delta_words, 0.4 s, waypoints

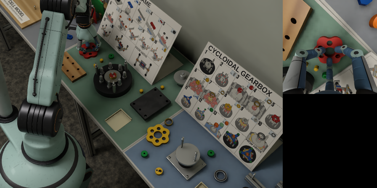R -250 1244 1178, 0 100 -1, 68 0 74, 30, tips 0 -22 144, 21 11 145, -21 11 145. Base. Camera 1265, 0 81 59, 100 0 0

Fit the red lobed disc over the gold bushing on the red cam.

R right 10 up 45 near 15 ccw 7 close 15t500515494i477488488m522488488 B500500500
